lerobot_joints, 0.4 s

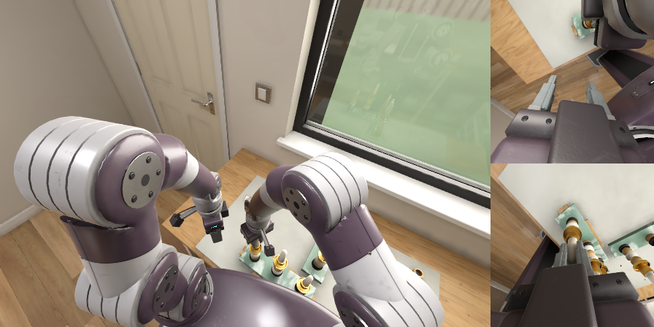R joints -50 29 18 111 0 22 1, 288 78 210, 0 -1 -100, 75 -66 0, 18. L joints 4 -10 17 145 0 28 -58, 243 201 310, -1 0 -100, -81 -59 1, 60. Torso joints 806. Base. Camera 16 27 901, 64 21 -74, 32 -95 0
{"right_j1.pos": -49.6, "right_j2.pos": 29.2, "right_j3.pos": 17.6, "right_j4.pos": 111.2, "right_j5.pos": -0.3, "right_j6.pos": 22.4, "right_j7.pos": 1.4, "right_grip.pos": 19, "left_j1.pos": 3.5, "left_j2.pos": -9.6, "left_j3.pos": 17.2, "left_j4.pos": 145.1, "left_j5.pos": 0.0, "left_j6.pos": 27.6, "left_j7.pos": -57.7, "left_grip.pos": 63, "t1.pos": 805.9, "forward.pos": 0.0, "left.pos": 0.0, "turn_left.pos": 0.0}

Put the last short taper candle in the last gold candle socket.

{"right_j1.pos": -49.7, "right_j2.pos": 29.3, "right_j3.pos": 17.6, "right_j4.pos": 111.1, "right_j5.pos": -0.3, "right_j6.pos": 22.4, "right_j7.pos": 1.5, "right_grip.pos": 37, "left_j1.pos": 3.6, "left_j2.pos": -9.5, "left_j3.pos": 17.3, "left_j4.pos": 145.2, "left_j5.pos": 0.0, "left_j6.pos": 27.5, "left_j7.pos": -57.7, "left_grip.pos": 63, "t1.pos": 805.7, "forward.pos": 0.0, "left.pos": 0.1, "turn_left.pos": 0.0}
